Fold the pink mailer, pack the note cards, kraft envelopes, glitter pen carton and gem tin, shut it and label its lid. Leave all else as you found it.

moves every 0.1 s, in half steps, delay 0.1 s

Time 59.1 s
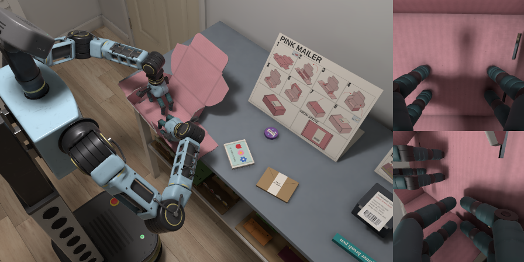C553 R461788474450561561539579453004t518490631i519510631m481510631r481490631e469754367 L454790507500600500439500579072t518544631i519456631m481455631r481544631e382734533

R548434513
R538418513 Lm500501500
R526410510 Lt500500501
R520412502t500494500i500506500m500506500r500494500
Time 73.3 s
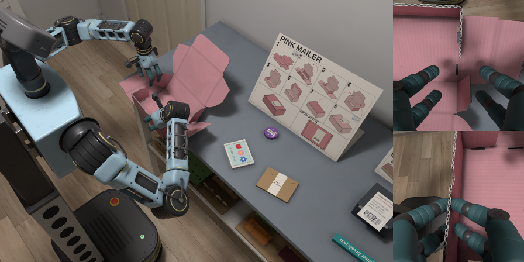C553 R451781477453576545577510564000t518485628i519498626m481499627r481487629e472756378 L444767523500600500439500579046t519532631i519470631m481470630r481530631e371724542

Lt500496500i500505500m500505500r500495500
L498500500500502500500t500504502i500492502m500492502r500508502
Lt500508502r500514503
Lr500509501
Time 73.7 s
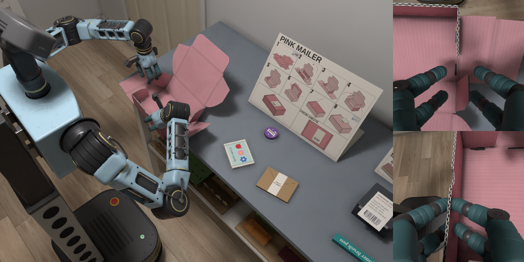C553 R451781477453576545577510564000t518485628i519498626m481499627r481487629e472756378 L444767523500600500440500580037t519528631i519475630m481475630r481525631e371724542

hold
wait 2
R496500498 L498496500
R496500496
hold
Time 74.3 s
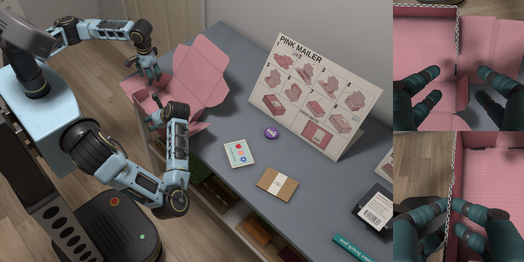C553 R451781477453576545577510564000t518485628i519498626m481499627r481487629e472756378 L444767523500600500440500580046t519531631i519469631m481469631r481531631e371724542

hold
hold
R508500498500490500500
R516498498500480500500
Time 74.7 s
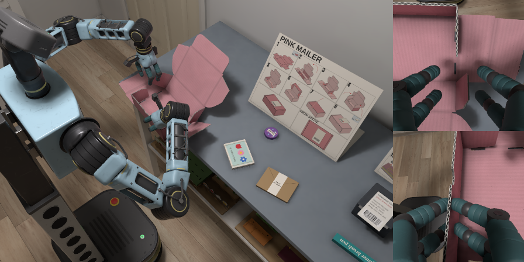C553 R451782477453576544576510564000t518485628i519498626m481499627r481487629e472756378 L444767523500600500440500580046t519531631i519469631m481469631r481531631e371724542

R516498500500482500500
hold
hold
R500500498500498500500
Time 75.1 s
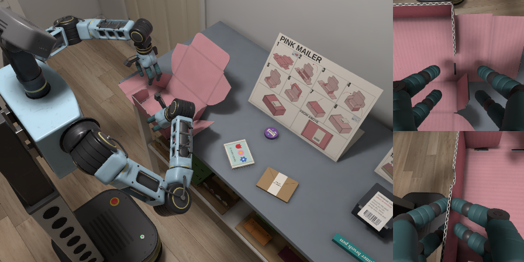C553 R453781477449576540571510570000t518485628i519498626m481499627r481487630e474755380 L444767523500600500440500580046t519531631i519469631m481469631r481531631e371724542

hold
Ri500477482r500535475
hold
L496510496500498500500
L492528490e494506500
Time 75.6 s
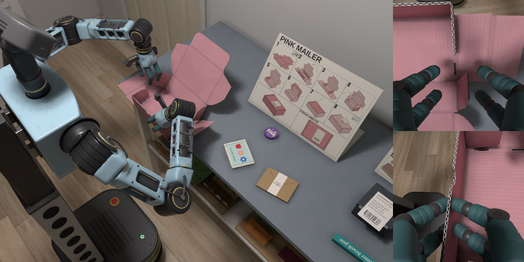C553 R453781477449576540570510570000t518485628i519498626m481499627r481487629e474755380 L444767523500600500440500580046t519531631i519469631m481469631r481531631e371724542

L488544486500496500500
L488554486
L490556488500496500500
L494554490500496500500
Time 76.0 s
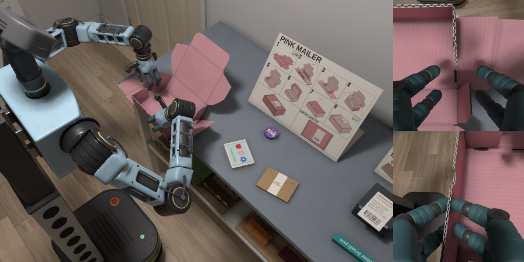C553 R453781477449576540570510570000t518485628i519498626m481499627r481487629e474755380 L443774521500600500438500579046t519531631i519469631m481469631r481531631e370726542

L496542494
L498526496
hold
hold
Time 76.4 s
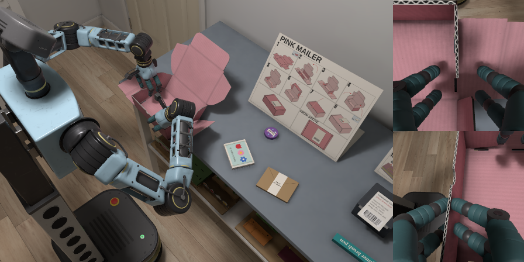C553 R453781477449576540570510570000t518485628i519498626m481499627r481487629e474755380 L443780520500600500437500578046t519531631i519469631m481469631r481531631e369729541

Lt500498499i500504499m500503499r500497499
Lt500493499i500511498m500511498r500490498
L500500498t500497499i500504499m500504499r500496499
Rt500519490i500477483r500536474 Lt500492499i500511498m500511498r500489498
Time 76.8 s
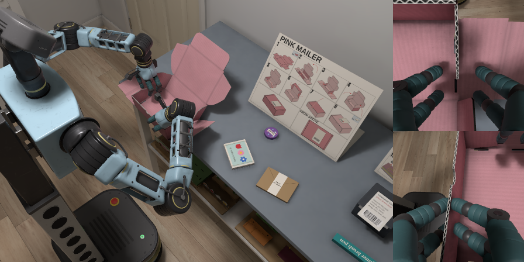C553 R453781477449576540570510570000t518485628i519498626m481499627r481487629e474755380 L443781520500600500437500578036t519527630i519475630m481474630r481526630e369729541

Lt500497501i500503501m500503501r500497501
L498498498t500497501i500503501m500503501r500503501
Lt500497501i500502501m500502501
Lt500496501i500504501m500503501
